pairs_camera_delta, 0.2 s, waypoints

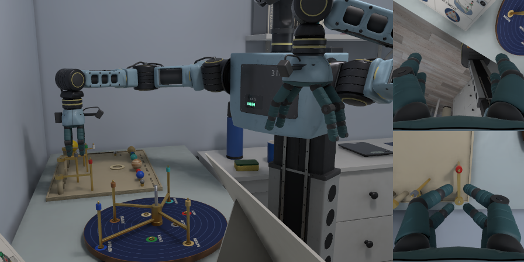R -377 61 1180, 1 98 20, 25 20 -95, 15, tips 19 -16 131, 19 15 131, -19 16 131, -19 -16 131. L 204 -7 712, 1 98 21, -70 -14 70, 112, tips 19 66 131, 19 -66 131, -19 -66 131, -19 66 131. Base. Camera 448, 0 -98 -21

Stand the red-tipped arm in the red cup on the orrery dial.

R: position x=+0 y=+3 z=+0 rotation rx=+0.0 ry=-0.1 rz=+0.0 grip=-1 thumb thumb_x=+0 thumb_y=+1 thumb_z=+0 index index_x=+0 index_y=+0 index_z=+0 middle middle_x=+0 middle_y=+1 middle_z=+0 ring ring_x=+0 ring_y=+0 ring_z=+0 | L: position x=+0 y=+0 z=+0 | base forward=+0 left=+0 turn_left=+0.0
